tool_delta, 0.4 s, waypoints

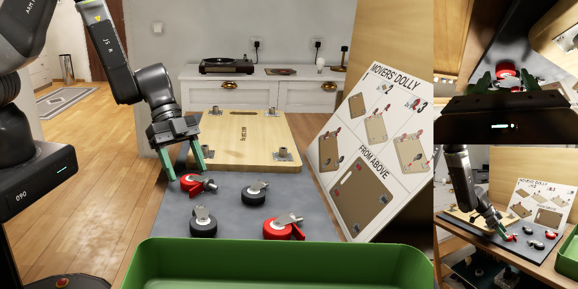R -67 345 644, 35 79 -50, 81 1 58, 68. Camera 400, 0 40 92, 100 0 0

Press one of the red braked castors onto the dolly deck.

R499500523500500500500
